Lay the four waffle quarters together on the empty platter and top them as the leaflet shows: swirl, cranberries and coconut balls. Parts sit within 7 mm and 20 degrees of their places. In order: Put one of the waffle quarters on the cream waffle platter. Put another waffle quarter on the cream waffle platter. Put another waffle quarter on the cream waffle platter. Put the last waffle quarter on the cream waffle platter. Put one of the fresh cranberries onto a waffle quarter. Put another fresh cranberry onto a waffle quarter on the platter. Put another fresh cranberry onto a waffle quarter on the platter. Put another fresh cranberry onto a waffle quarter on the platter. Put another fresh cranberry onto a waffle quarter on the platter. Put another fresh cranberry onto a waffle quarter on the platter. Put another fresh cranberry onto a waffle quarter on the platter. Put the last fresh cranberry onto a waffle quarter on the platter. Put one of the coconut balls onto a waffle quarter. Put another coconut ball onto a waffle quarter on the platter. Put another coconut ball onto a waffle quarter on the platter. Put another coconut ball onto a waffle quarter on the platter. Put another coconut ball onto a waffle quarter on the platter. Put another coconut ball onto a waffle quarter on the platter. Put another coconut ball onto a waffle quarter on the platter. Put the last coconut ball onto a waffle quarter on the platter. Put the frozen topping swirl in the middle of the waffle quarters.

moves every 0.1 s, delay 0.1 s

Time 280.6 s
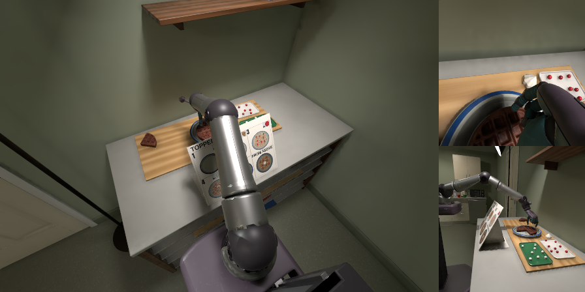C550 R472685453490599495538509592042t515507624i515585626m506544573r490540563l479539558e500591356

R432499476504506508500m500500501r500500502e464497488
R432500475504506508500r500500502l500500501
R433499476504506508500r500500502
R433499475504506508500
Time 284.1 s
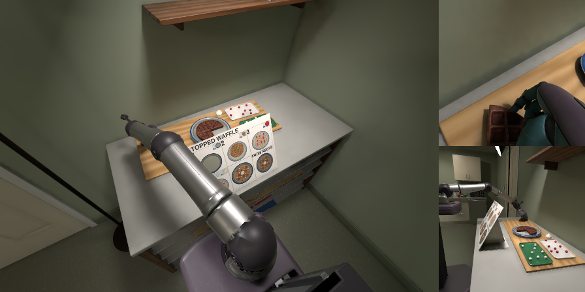C550 R398695430464592513554509583035t516512624i515581625m506544571r490540563l479539557e461609340

R509474500501501500500m500500497
R520470502501504500500t500508500m500500497r500500497l500500498
R532474503500507500500t500507500i500493500m500500497l500500498
R543481505500510500500t500498501i499501501m500500499r500501500l500501500
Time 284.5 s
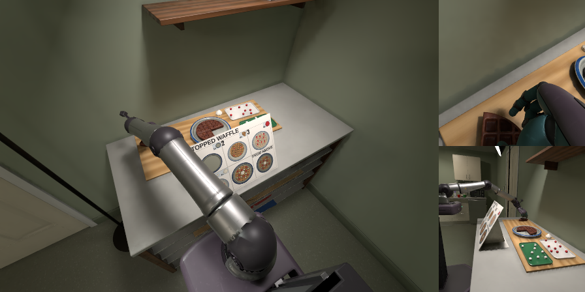C550 R402687430464592515556508582024t515520624i516573625m506544567r490540559l479539554e463599339

R537489504500509500500t500498501m500500506r500500505l500500504
Rt500497500
Rm500500506
Rr500500502l500500502
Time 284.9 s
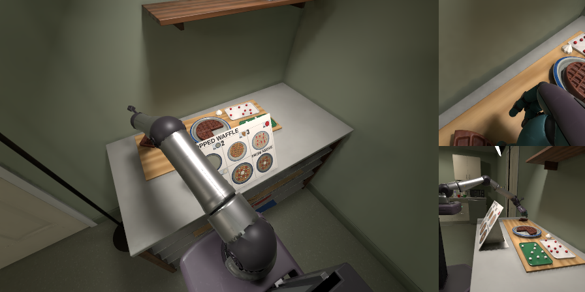C550 R412684431466592518563509577025t515519625i515575626m506543572r490540563l479539557e465593339

Rm500500502r500500502l500500502
R498499499t500493500i500508500
R490500497500498500500t500489500i500511499
R478502495500496500500
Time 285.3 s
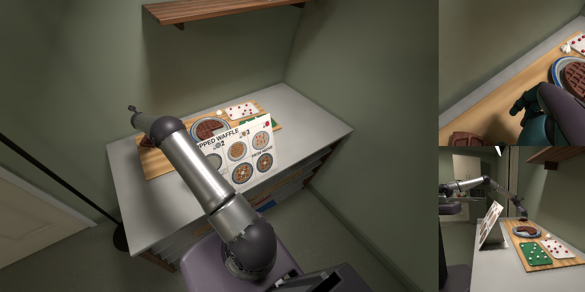C550 R411684431466592518563508577034t515513624i515581626m506543574r490540566l479539559e464594339

R467505494500494500500i500504500r500501501
R463508494500493500500t500498500
R469512494500494500500
R481513496500495501500
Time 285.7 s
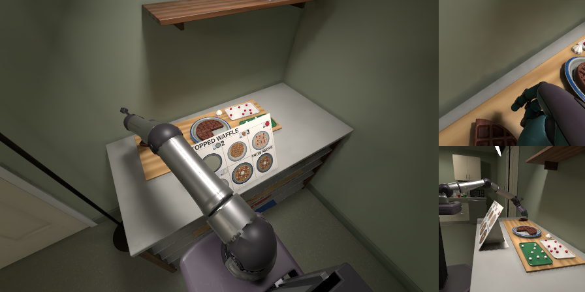C550 R400686430465593515558508581042t515508624i515585626m506543574r491540566l479539559e461603338

R491510498
hold
hold
R501499499500500500500
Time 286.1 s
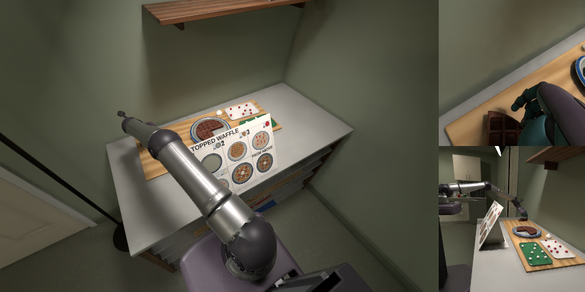C550 R397689429464592514556509583042t515508624i515585626m506543574r491540566l479539559e460606338

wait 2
R501506499
R501512499
R501517499
R502515499
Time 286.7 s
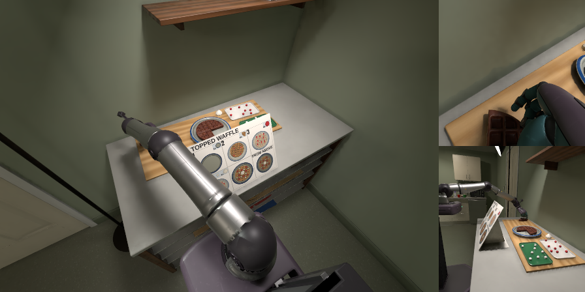C550 R397692429464592514556509583042t515508624i515585626m506543574r491540566l479539559e459609338

R502509499
R502505499
hold
hold
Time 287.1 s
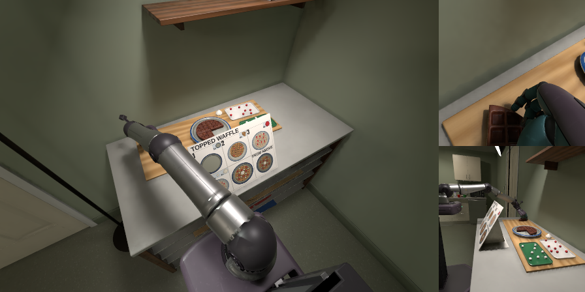C550 R397695429464592514555509583042t515508624i515585626m506543574r491540566l479539559e459611338

hold
Rt500511500i501490500
Rt500505500i501496500m500500499r500500499
Rt500510500i501493500m500500497r500500497l500500497
Rt499508500l501500497
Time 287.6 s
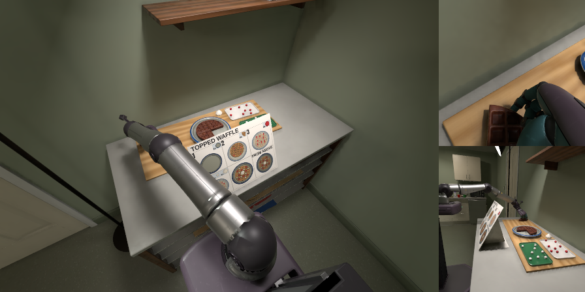C550 R397695429464592514555509583037t516511624i515582626m506543574r491540566l479539559e459611339

R502500499t499510499i500492499m500500497r500500497
Rm500500497r499500497l501501498
R502499500i500491499m500500497l500500498
R502497500t500509499i501491499m500500497r500500497l500500498
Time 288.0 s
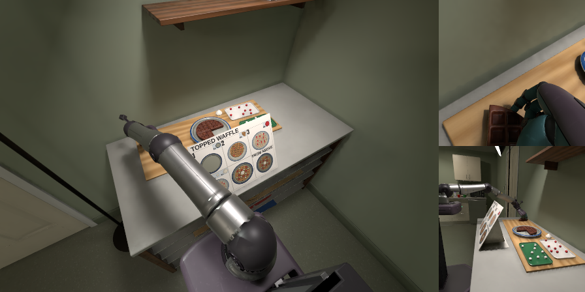C550 R397695429464592514555509583035t516512624i515581625m506544569r490540562l479540555e459610339

R502493499m500500497r500500497l500500498
R502488499m500500497l500501498
R504481499m500500497r500501497l500501498
R510475501500501500500
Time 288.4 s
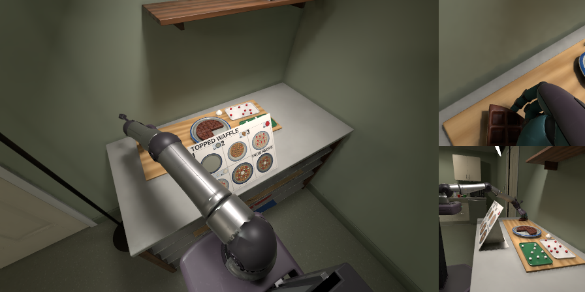C550 R397692429464592514556509583035t515513624i515580625m506544566r490541559l478541553e460608338

R521473502500504500500m500501498r500501498l500501498
R535476504500507500500
R549483505500511500500
R561489507500514500500m500501499r500501499e517467503
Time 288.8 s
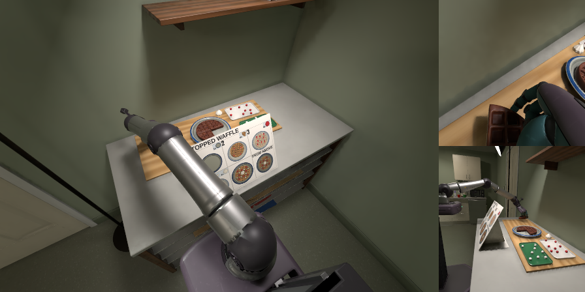C550 R406684430465592517561509579035t515513624i515580625m506545564r490541557l478541551e463596338

R569494508500517500500e518472505
R572497508500519500500
R573499509500520500500
R573499509500520500500
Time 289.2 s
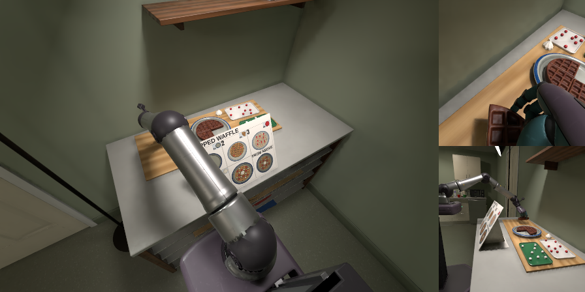C550 R429683433469592524576509565035t515513624i515580625m506545563r490542556l478542551e468587339

R573499509500520500500
R573499508500520500500
R573499508499520500500e520492510
R573500508499520499500t500508500i500493500r499501499e521495512
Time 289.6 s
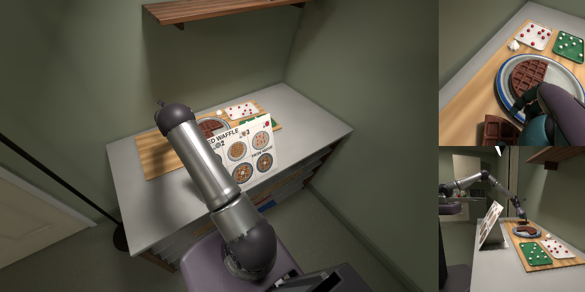C550 R453683436475592530588509546024t516520623i516573625m506545563r490542556l478542551e474583340

R566500508499518500500t500507500i500495500
R544499505500512500500t499497501i499503501m500499508r500498507l501498506
R522499502
Rm500500508
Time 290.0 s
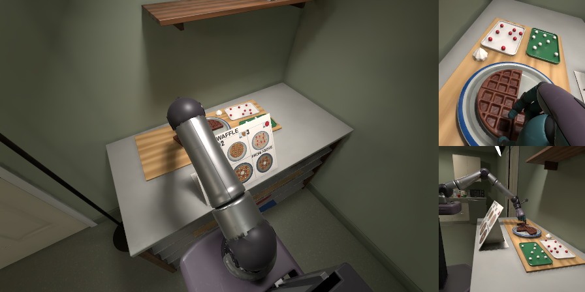C550 R470683439480592533595509531022t515521624i515573625m506544569r490541561l479540555e479581343

Ri500502500m500500505
Rm500499504r500500502l500500502
R497499499499499500500t500489500i500511500m500500502r500500502
R490500500497496499500t500488500i500512500m500500501r500500502l500500502
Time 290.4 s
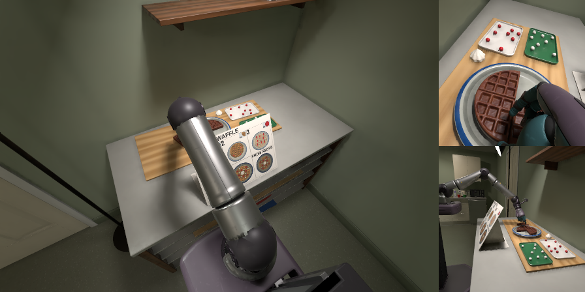C550 R470683439480592533595509531028t515517624i515577626m506544574r490540564l479539558e479582343

R482500500494492498500r500500502
R476501501491488496500
R473501501489485495500l500500501
R472501501488483494500
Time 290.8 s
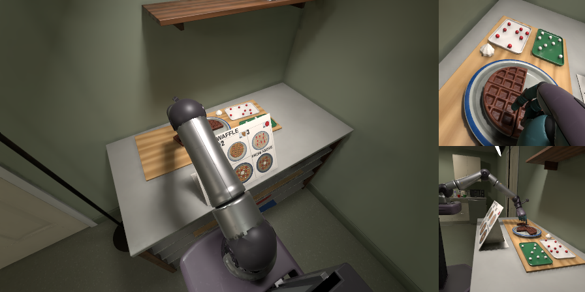C550 R463684439481596522591509541043t515507624i515587625m506544574r490540566l479539559e479585345

R471502501488483494500
R471502501488483493500
R471504501489483492500
R471505501489483492500
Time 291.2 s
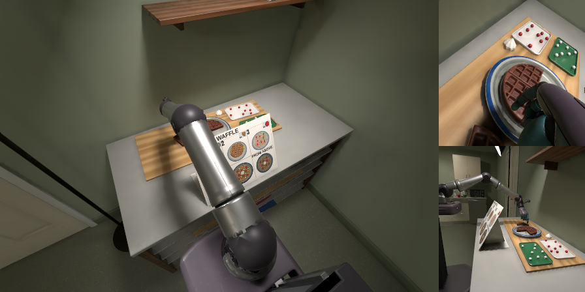C550 R453685439486599505582509557044t515507624i515587625m506544574r490540566l478539560e478592348

R475508500491485493500
R481510499493489494500
R488510499496493496500
hold
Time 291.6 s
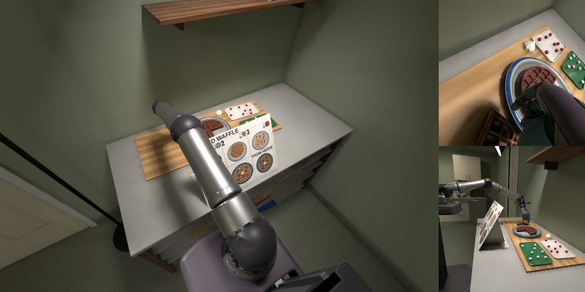C550 R446688438493600495574508567044t515507624i515587625m506544574r490540566l478539560e475603349

hold
hold
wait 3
R503500500
hold
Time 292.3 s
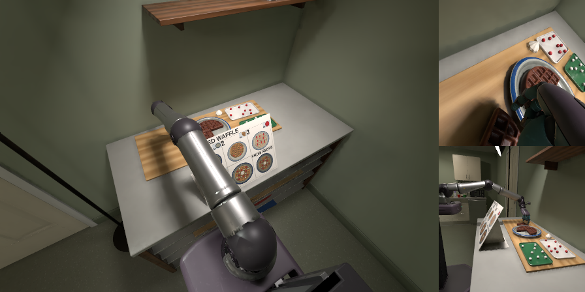C550 R446689438494600494573508568044t515507624i515587625m506544574r490540566l478539560e475605349

hold
hold
hold
R500506499
R500513498
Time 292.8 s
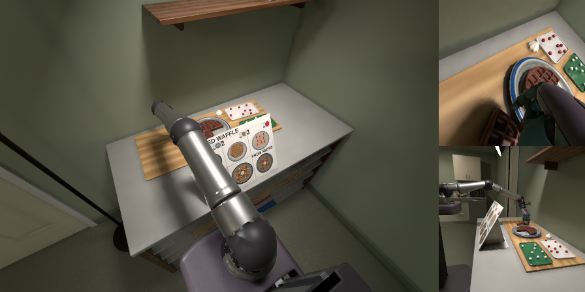C550 R446689439494600494573508568044t515507624i515587625m506544574r490540566l478539560e475605349

R500517498
R501516499
R501511499
hold
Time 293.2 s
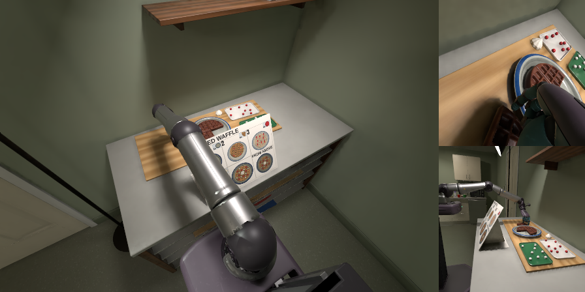C550 R446695438494600494573508568044t515507624i515587625m506544574r490540566l478539560e474609350

hold
hold
Rt501512500i500488500
Rt501504500i500497500m500500499l500500499
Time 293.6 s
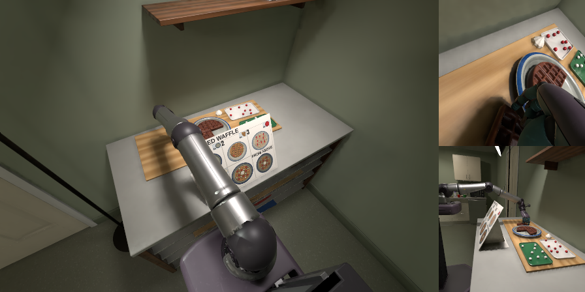C550 R446695439494600494573509568043t514507624i515585626m506544574r490540566l478539560e474609350

Rt501509500i500493500m500500497r500500497l500500497
Rt501508500i501494500l501500497
Rt501509500m500500497r500500497
R502499499i501493499m500500497r500500497l501501498
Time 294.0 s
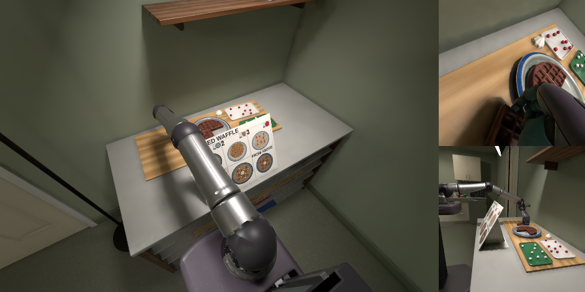C550 R446695439494600494573509568039t515509624i515582626m506544571r490540563l479539557e474609350

R502497499t500510499m500500497r500500497l500500498
R501493499i500493499m500500497l500500498
R501487499m500500497r500500497l500500498
R501479499
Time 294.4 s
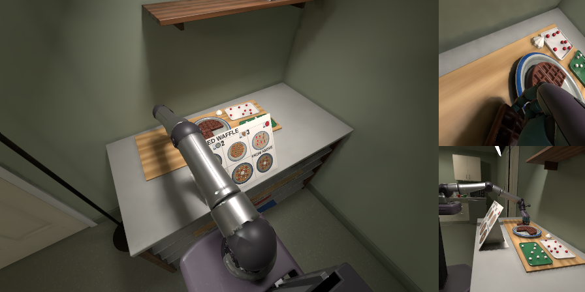C550 R446694438494600494573509568038t515511624i515582625m506544568r490540560l479540555e474608349

R501475499t501508500m500500497r500501497l500501498
R502475499
R501478499
R501484499i501492500m500501498r499501499l500501499
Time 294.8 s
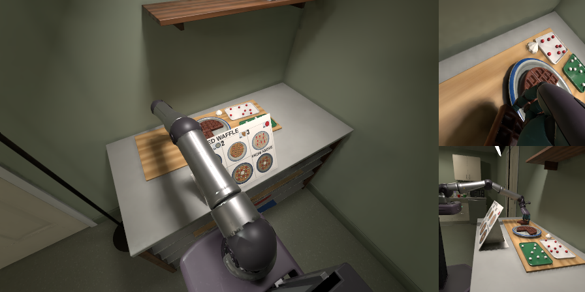C550 R446686438494600494573508568038t515510624i515582625m506544565r490541558l479541553e475602349

R501489499
hold
hold
hold
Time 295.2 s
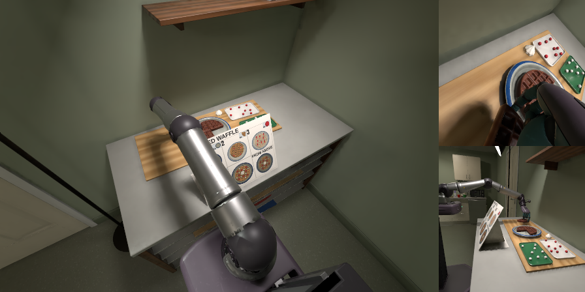C550 R446684438494600494573508568038t515511624i515582625m506545563r490542557l478542552e475601348

hold
R510499501500501500500
R520499502500502500500
R534499504500504501500
R543498505500507501500e521486508
R551499507500509500500
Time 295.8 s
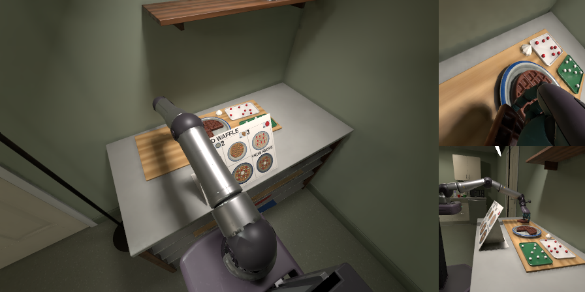C550 R452684439493600494575509566038t515510624i515582625m506545563r490542557l478542552e479597349

R553499507500510500500
R555499508500511500500
R555499507500511500500
R555499507500511500500
